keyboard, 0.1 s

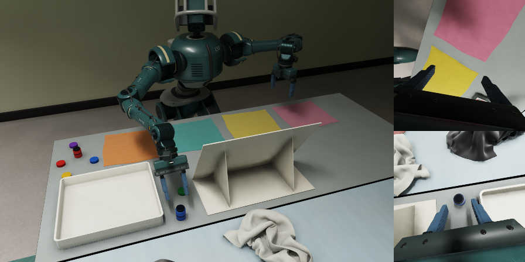R -84 722 769, 20 82 -54, -94 0 -35, 55. L 395 637 1385, 0 100 1, 52 1 -85, 110. Base. Camera 807, -1 53 85, 100 2 0

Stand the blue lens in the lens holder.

R> d2 f7 s4 x3
